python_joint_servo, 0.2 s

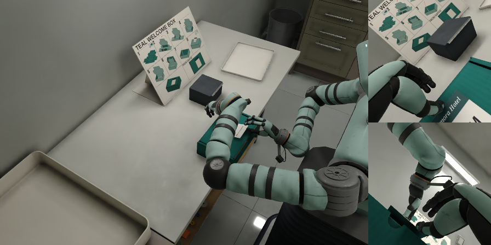R joints 46 33 -85 124 -34 -110 126, 415 -24 949, 93 16 -33, 32 5 95, 19, tips 12 24 105, 18 55 106, 3 55 105. L joints 79 36 -67 98 67 -81 95, 552 -12 931, 2 -15 -99, -97 22 -5, 26, tips 14 -21 104, 18 -59 105, 3 -59 105. Torso joints 231. Base. Camera 151 791 1860, 39 -56 -73, -82 -57 0
right.servo_j([0.795, 0.583, -1.490, 2.166, -0.598, -1.928, 2.196])
right.gripper.move(0.019)
right.move_thumb(0.012, 0.024, 0.105)
right.move_index(0.018, 0.055, 0.106)
right.move_middle(0.003, 0.055, 0.105)
left.servo_j([1.382, 0.633, -1.169, 1.708, 1.176, -1.412, 1.659])
left.gripper.move(0.026)
left.move_thumb(0.014, -0.021, 0.104)
left.move_index(0.018, -0.059, 0.105)
left.move_middle(0.003, -0.059, 0.105)
torso.move(0.231)
base.move(0.000, 0.000, 0.000)

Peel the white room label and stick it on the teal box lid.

right.servo_j([0.797, 0.584, -1.488, 2.167, -0.596, -1.926, 2.195])
right.move_thumb(0.012, 0.023, 0.105)
right.move_middle(0.003, 0.056, 0.105)
left.servo_j([1.363, 0.627, -1.180, 1.711, 1.142, -1.399, 1.666])
left.gripper.move(0.046)
left.move_thumb(0.013, -0.001, 0.105)
left.move_index(0.018, -0.059, 0.106)
